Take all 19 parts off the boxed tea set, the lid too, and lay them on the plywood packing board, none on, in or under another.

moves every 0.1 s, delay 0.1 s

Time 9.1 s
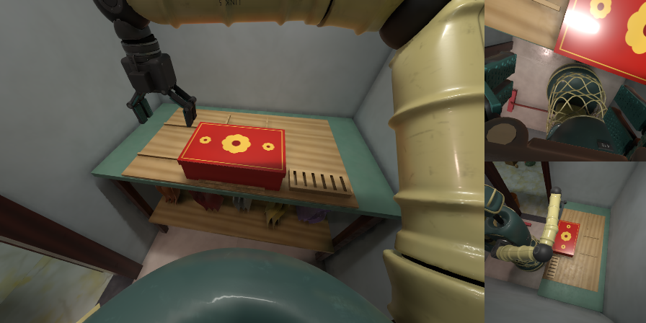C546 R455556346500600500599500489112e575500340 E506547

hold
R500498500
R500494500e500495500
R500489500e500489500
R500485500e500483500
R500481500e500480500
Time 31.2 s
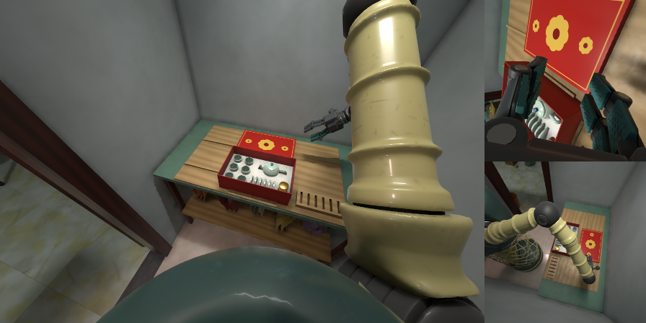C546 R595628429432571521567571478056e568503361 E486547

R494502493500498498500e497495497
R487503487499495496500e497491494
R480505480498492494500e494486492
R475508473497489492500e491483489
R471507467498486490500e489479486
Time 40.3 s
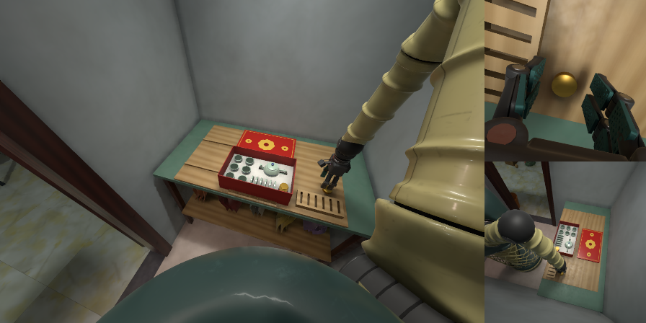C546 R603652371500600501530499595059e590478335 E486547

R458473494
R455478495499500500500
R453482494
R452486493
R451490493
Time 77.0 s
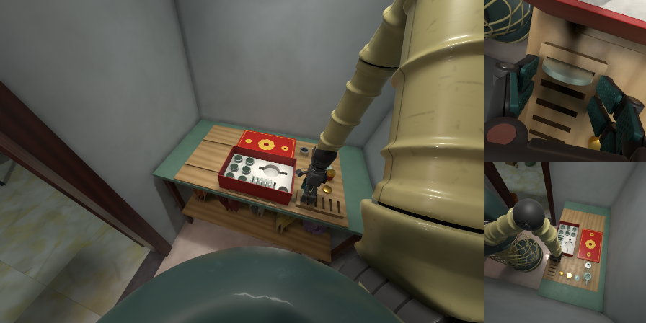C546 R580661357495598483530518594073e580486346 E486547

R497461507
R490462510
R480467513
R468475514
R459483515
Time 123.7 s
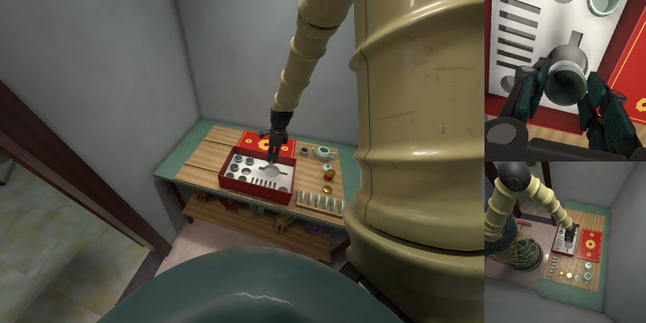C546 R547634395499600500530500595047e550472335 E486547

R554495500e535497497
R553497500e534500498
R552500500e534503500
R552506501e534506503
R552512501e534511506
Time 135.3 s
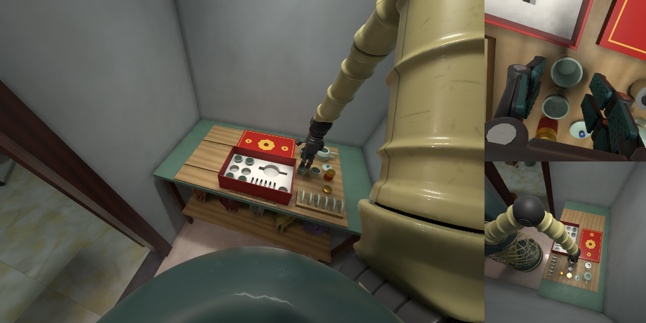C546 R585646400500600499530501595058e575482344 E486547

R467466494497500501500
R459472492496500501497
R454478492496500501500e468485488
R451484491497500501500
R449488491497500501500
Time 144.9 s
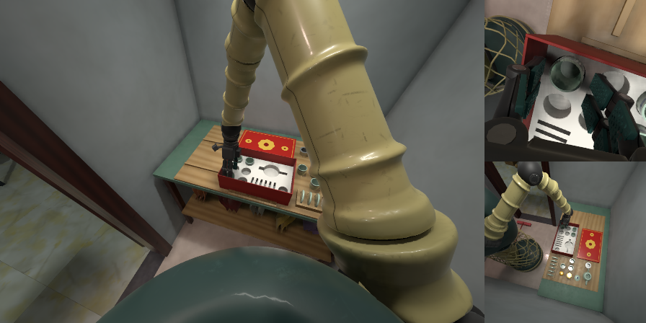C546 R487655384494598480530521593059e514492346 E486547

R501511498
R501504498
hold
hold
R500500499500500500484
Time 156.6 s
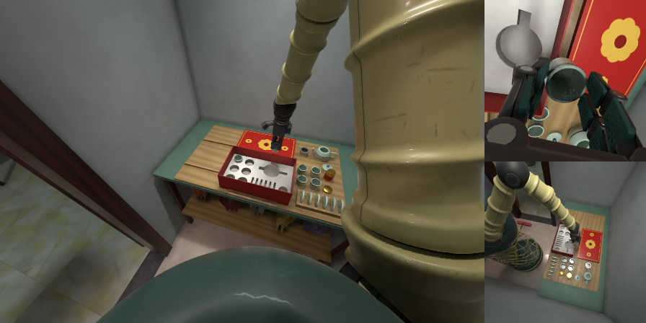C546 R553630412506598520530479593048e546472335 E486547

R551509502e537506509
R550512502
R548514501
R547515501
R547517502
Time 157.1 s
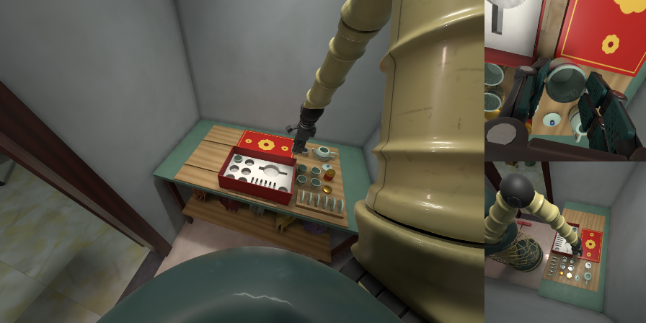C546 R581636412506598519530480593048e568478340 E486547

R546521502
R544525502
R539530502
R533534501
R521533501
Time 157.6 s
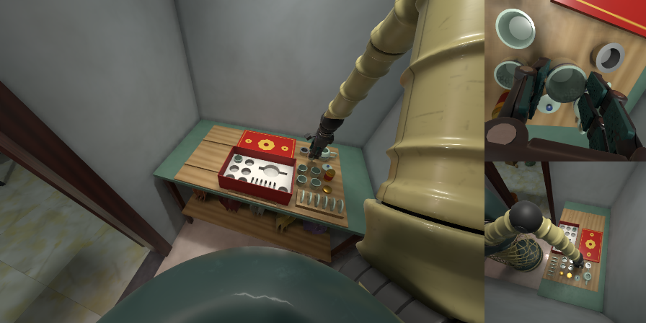C546 R603649414506598519530480593048e585487346 E486547

R510529500
R503521499
R500513499
R499506499
hold
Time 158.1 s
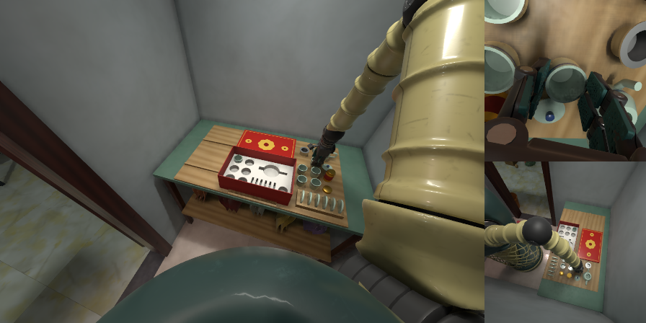C546 R610663414506598519530479593048e592498352 E486547

hold
R500501500500500500515
R499501501500500500511
hold
hold
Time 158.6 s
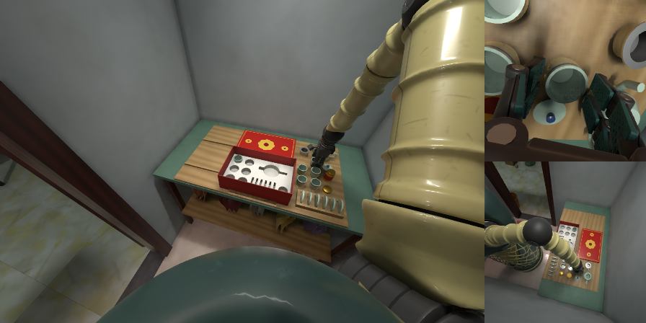C546 R610663414506598519530480593061e592498353 E486547

R500497498
R498486496
R493473494
R483464493
R473461492e472469482
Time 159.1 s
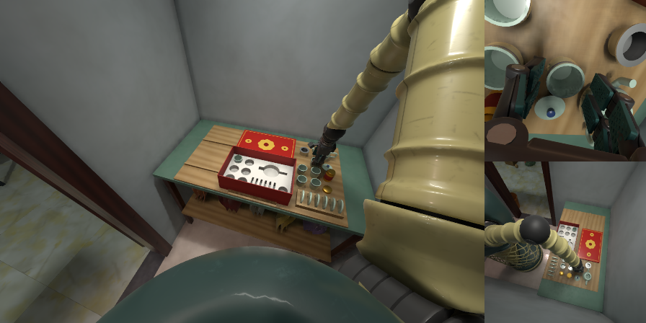C546 R607656412506598520530479593059e588490347 E486547

R464465494e464471485
R457472496
R454478497
R452483497
R450486498
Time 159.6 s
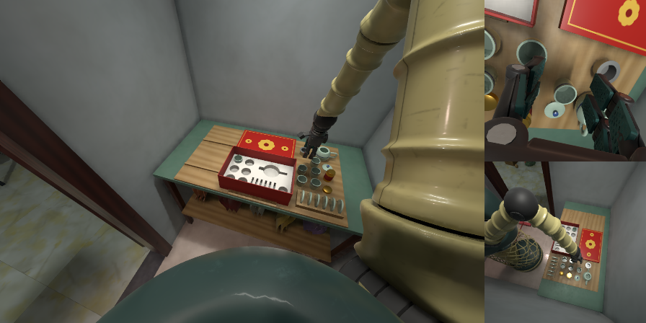C546 R586640410507598520530479593059e567477340 E486547

R450489498
R450492499
R449494500
R448496500
R449498499e459500494
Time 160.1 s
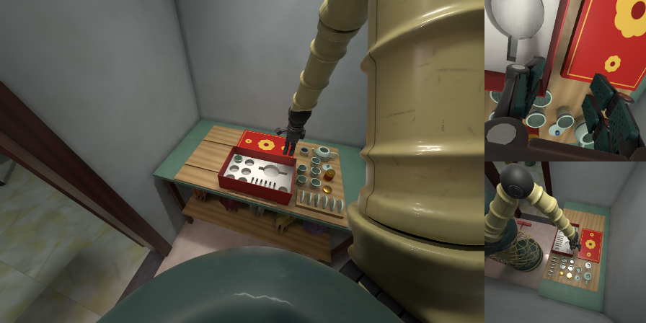C546 R558635409507598520530479593059e544474337 E486547

R449499500
R449500501
R449501501
R449503502
R448505503
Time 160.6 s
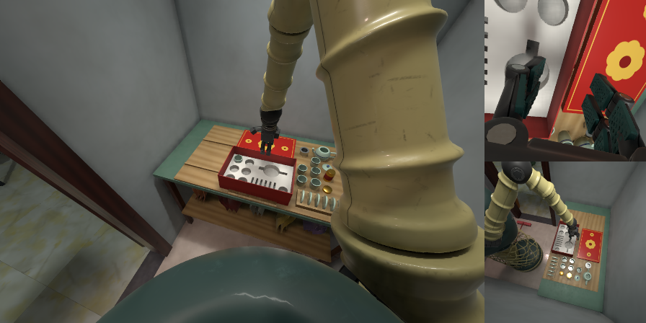C546 R532635409507598519530479593059e526476334 E486547

R448506503
R450509502
R452511503e464516497
R461514503
R473517504
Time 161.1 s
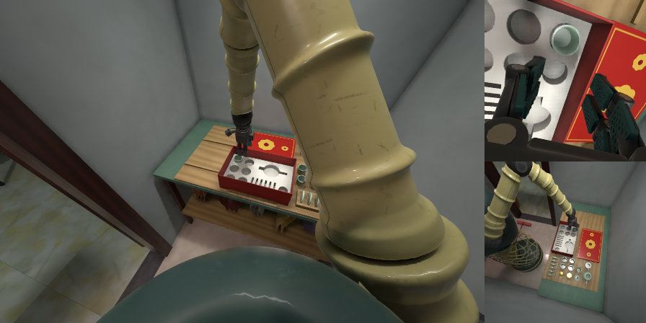C546 R502640411507598519530479593059e502485332 E486547

R488522505
R498528505
R501529506
R502528506
R502522504
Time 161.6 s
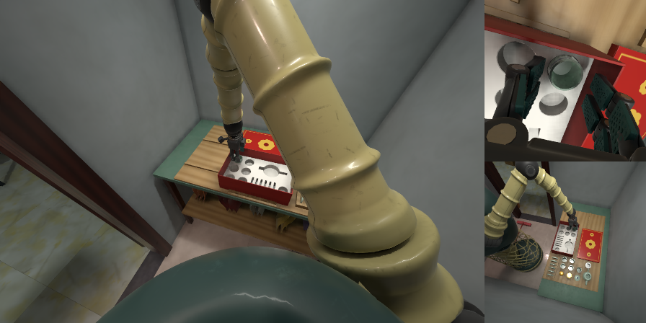C546 R497652414507598519530480593059e499494338 E486547

R503515503
R502507501
hold
hold
R500501499500500500483
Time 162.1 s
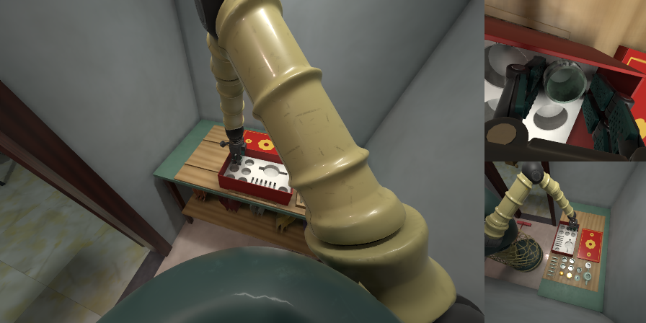C546 R498659415506598520530480593059e499499343 E486547

hold
hold
R500501500
R500499500
R500492501
R500482501501500500490
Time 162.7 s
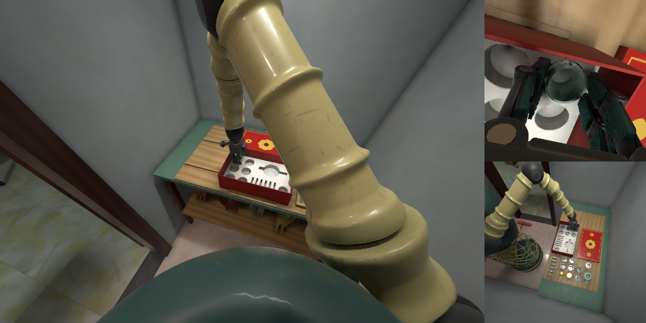C546 R498659415506598519530480593049e499499343 E486547

R500471499
R500465499
R500473500
R501485500e499492492
hold
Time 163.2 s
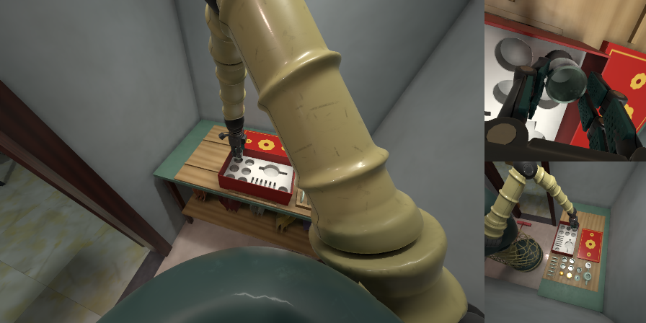C546 R498645415506598520530479593048e501489336 E486547

R500498500
hold
hold
R503488500
R509476500
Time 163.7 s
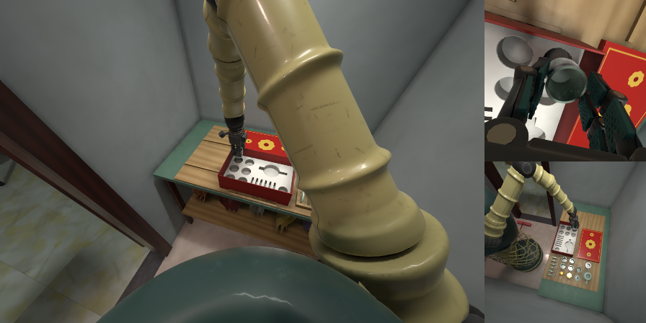C546 R498644415506598520530479593048e501489335 E486547

R521470501
R532472501
R542479502
R547486502
R550491503
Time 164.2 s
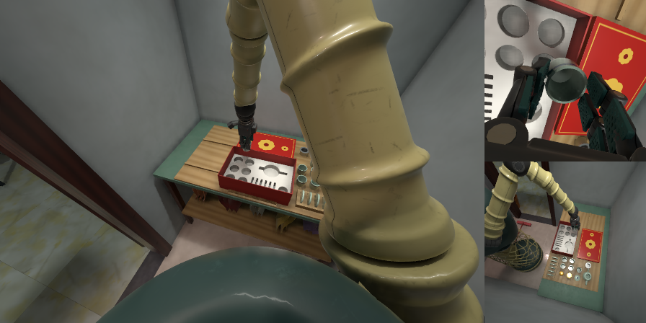C546 R512631416506598520530479593048e513478331 E486547

R552496502
R552500502
R551503502e532499509
R551507501e532502510
R551509500500500499500
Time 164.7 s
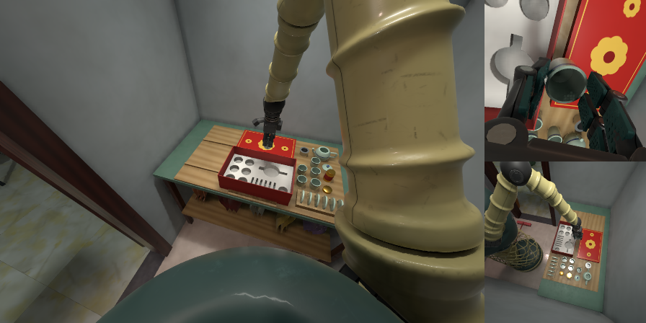C546 R543629417506598520530479593048e538475337 E486547

R550511501
R549513502
R548516501
R547518501
R545522502
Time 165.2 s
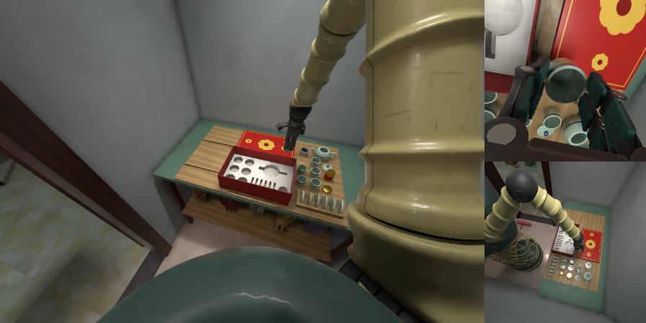C546 R571637418506598520530479593048e560480343 E486547

R543527502
R538532502
R532536501
R520534500
R509530500
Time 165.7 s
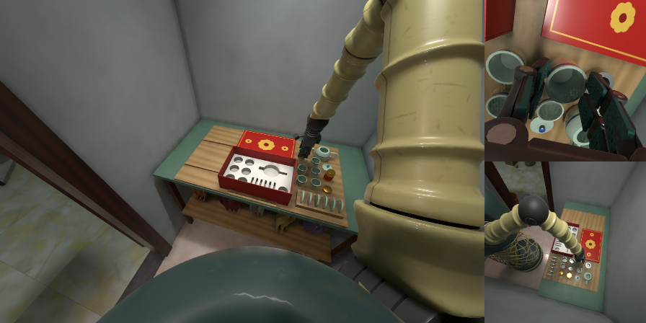C546 R591652419506598520530480593048e575490351 E486547

R502522499
R500514499
R499506500
hold
hold
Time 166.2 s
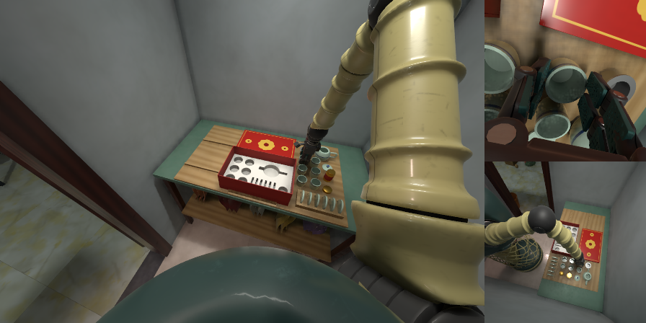C546 R594663419506598520530479593048e578498357 E486547

R500501500500500500514
R499501500500500500511
hold
hold
R500496499
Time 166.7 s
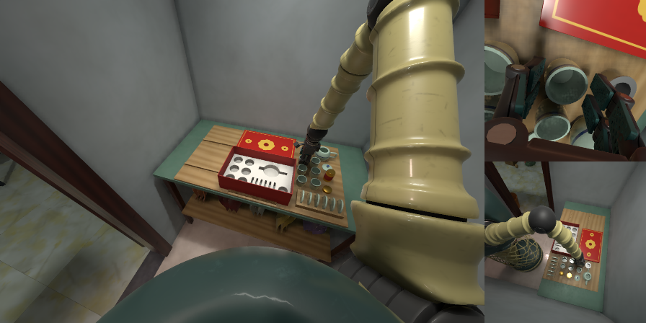C546 R593664419506598520530479593060e578499357 E486547

R499485497
R497472494
R493461490499500500500e491470478
R488456487497500501500e487467475
R478458485496500501500e482468474
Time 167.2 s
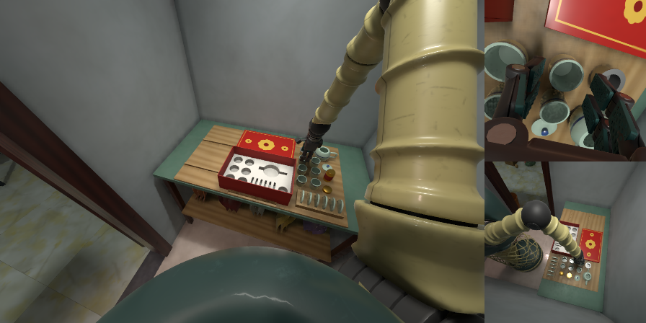C546 R592653416506598519530480593060e576490350 E486547

R469464483496500501469e476471476
R461473481496500501500
R456480481495500501500
R453489481495500501500
R451497482495500502500
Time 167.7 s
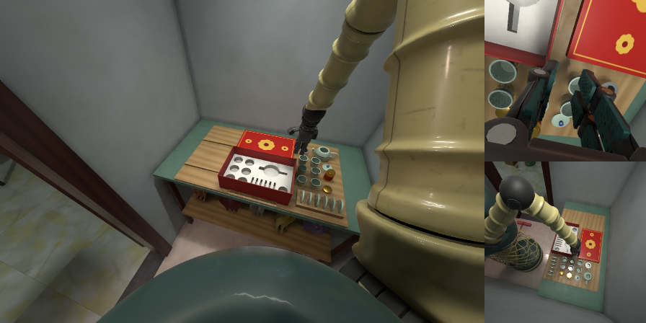C546 R572634406504599512530487595029e559474337 E486547

R453507482495500502500
R455516483496500502500
R459526485496500502500
R466534488496500502500
R478543492496500502500e488529528
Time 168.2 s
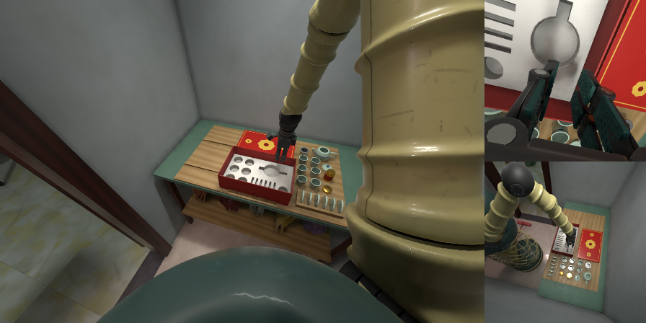C546 R548643397502600504530496595029e546479342 E486547

R489547496496500502500e495534531
R496542499498500501500e501531528
R499533499
R499522499
R500514499
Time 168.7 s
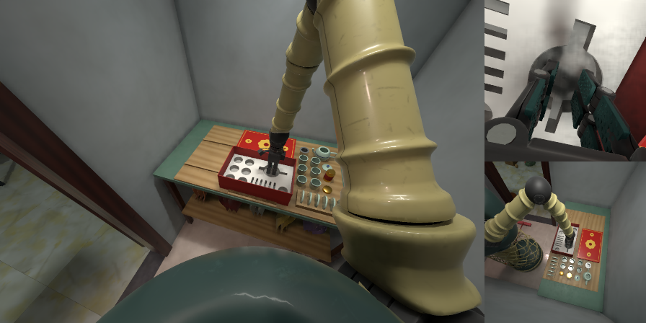C546 R543665395500600500531500595029e544494355 E486547

R500507499
R500502500
hold
hold
R500499500500500500532
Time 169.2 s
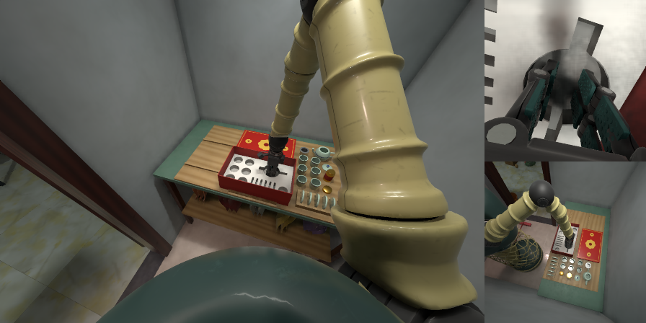C546 R543667395500600500531500595028e544496356 E486547

hold
hold
R500500499
hold
hold
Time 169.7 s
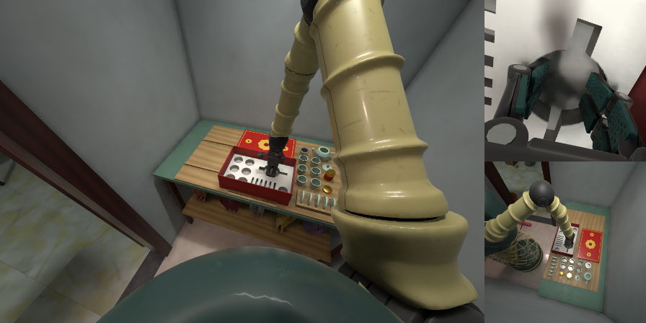C546 R543667395500600500530500595055e544496356 E486547

R500499499
R500495499
R500490499
R500482500
R500474500
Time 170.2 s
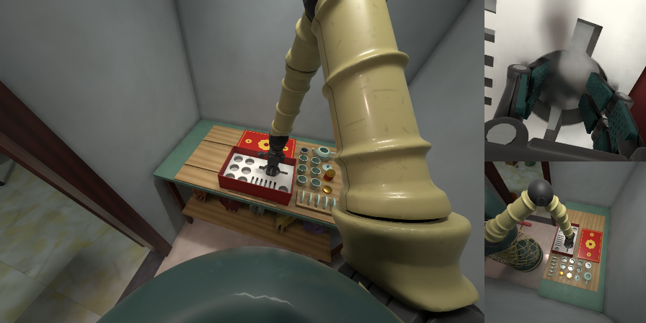C546 R543663395500600500530500595056e544492354 E486547

R500466500
R500461500
R500457499
R500457499
R500465500e498479476
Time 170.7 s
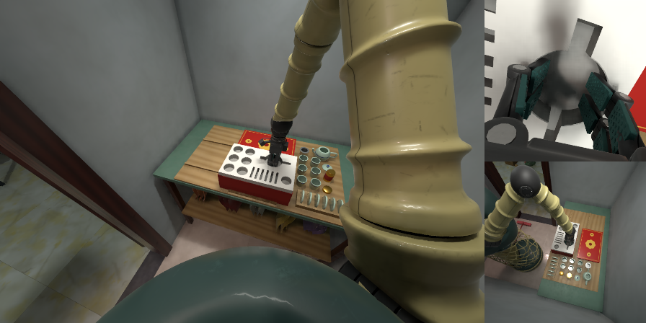C546 R543644395500600500530500595056e545480343 E486547

R500476500
R499488501
hold
hold
hold
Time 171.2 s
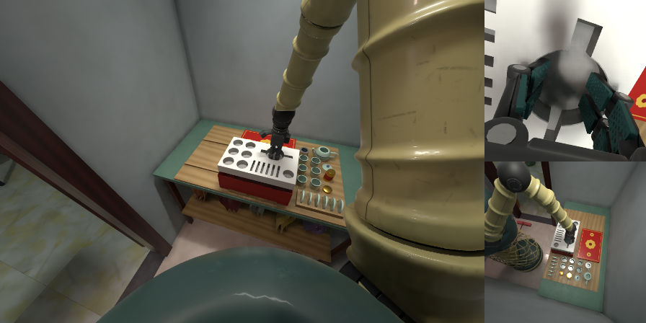C546 R543635395500600500531500595056e544473335 E486547

hold
R488496507500495500500
R476492515500490500500
R466489521500486500500
R461488524500484500500
R459488525500483500500
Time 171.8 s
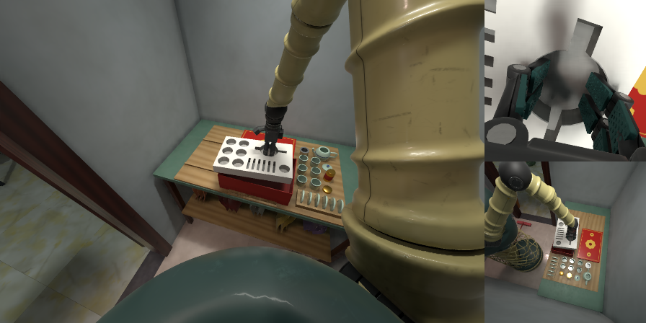C546 R532631402500600500514500599056e539474336 E486547

R459490526500483501500e487508506
R459491526500483501500e488510508
R458492525500484501500
R458493525500484500500
R458494526500483500500
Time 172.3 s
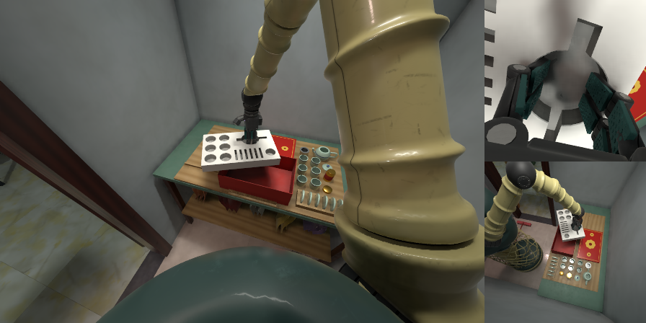C546 R509626417500600499482501598056e532480341 E486547

R458495526501483501500
R458497526501483501500
R458499526500483501500
R457501526500483501500
R457504526501484501500
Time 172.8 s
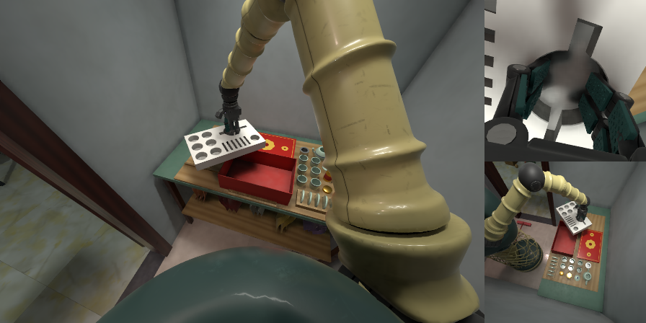C546 R485624431500600499450501587056e525492350 E486547

R458506525501484501500e481529517
R459510525500483500500
R459515525500483500500
R462522524501483501500
R466527522501483501500
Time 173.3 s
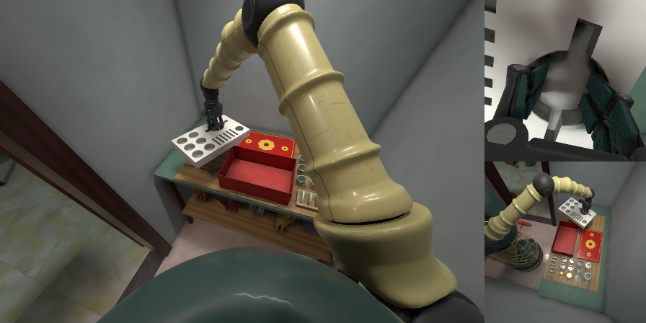C546 R464629444501600499427501569056e517507358 E486547

R471534518501483501500
R476540515501483501500
R483545510501484501500
R489546506501485501500
R495540503501489500500
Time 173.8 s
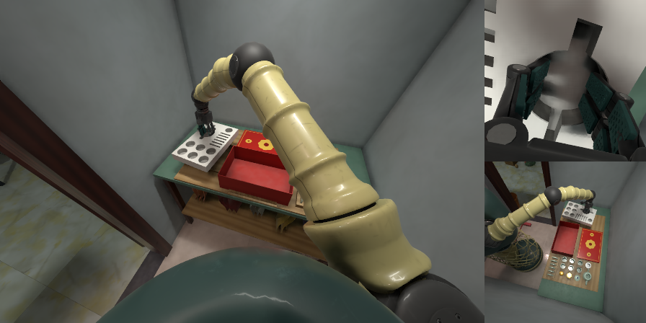C546 R449649454500600500409500541056e509533367 E486547

R499533501500494500500
R501523500
R501515499
R500507500501500500500
hold
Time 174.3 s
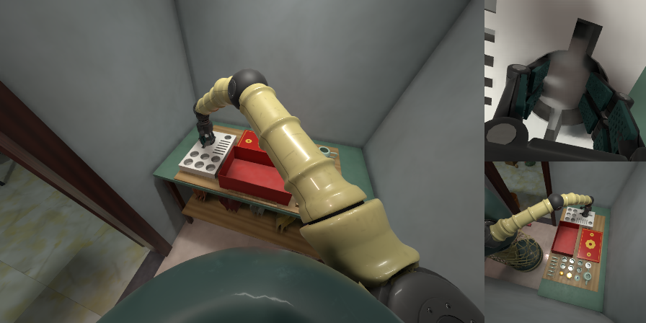C546 R448665454500600499405500531056e507547370 E486547

hold
R500502499500500500490
R500502499500500500490
R500502500500500500490
R500500500500500500481
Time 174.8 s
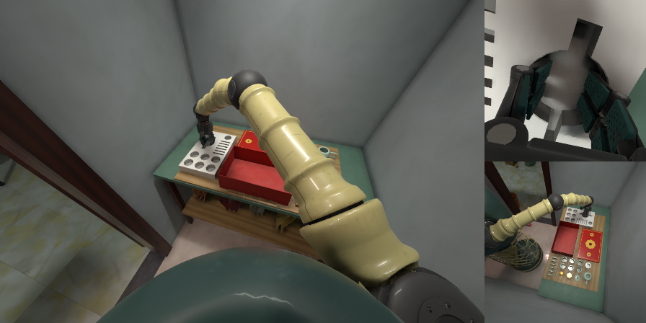C546 R448666454500600500405500531048e507547370 E486547

hold
hold
hold
hold
R500493500
R500481500
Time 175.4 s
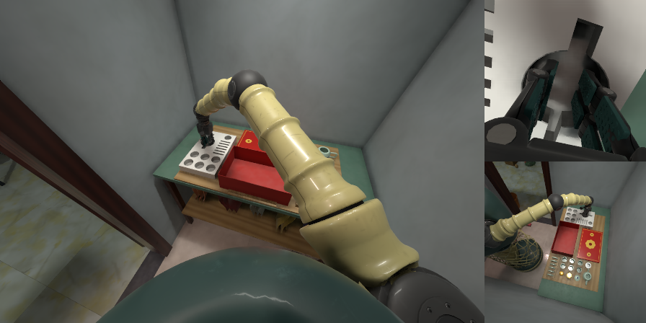C546 R448666454500600500405500531030e507547370 E486547

R499467500500500500540
R499457500500500500540
R500453499500500500540
R501452495500500500540
R503454486500500500539
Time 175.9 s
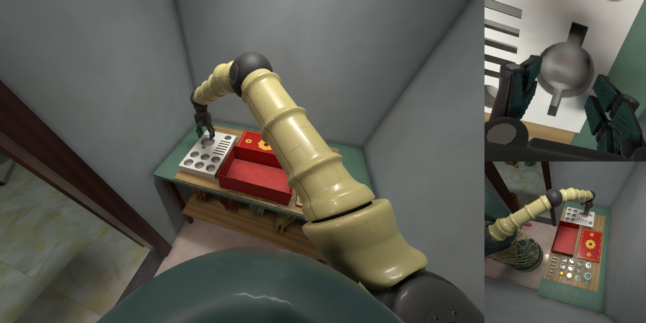C546 R448645454500600500405500531077e510530366 E486547

R505458476
R506462469e508452480
R507465467
R506470470
R505477478
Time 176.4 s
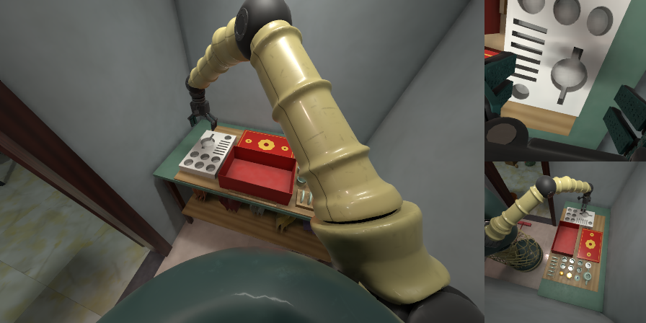C546 R451625442500600501405499531112e515508357 E486547

R503486486
R501495494
hold
hold
hold
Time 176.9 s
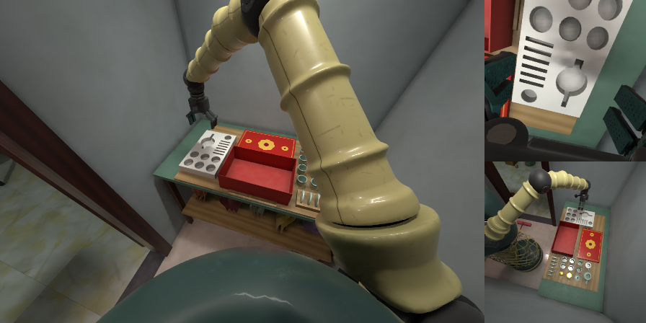C546 R452618435500600501405500531112e517500353 E486547

hold
hold
hold
hold
hold
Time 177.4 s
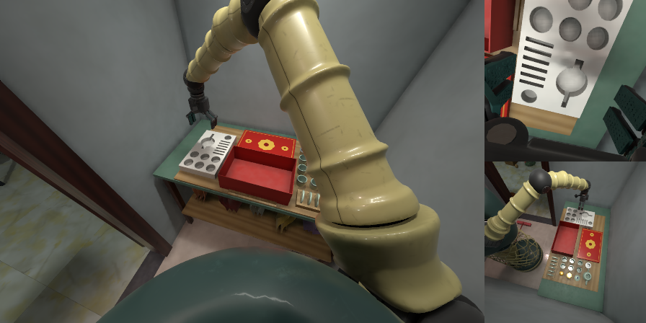C546 R452618435500600500405500531112e517500353 E486547

hold
hold
hold
hold
hold
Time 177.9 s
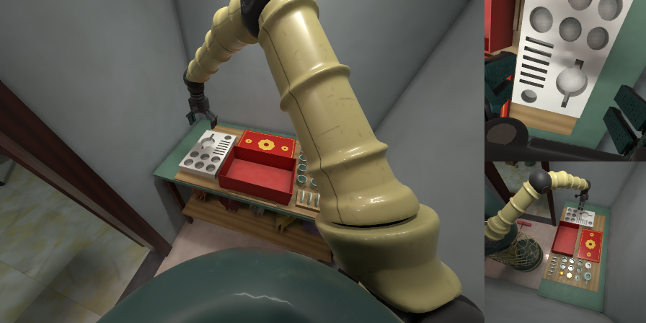C546 R452618435500600500405500531112e517500353 E486547

done
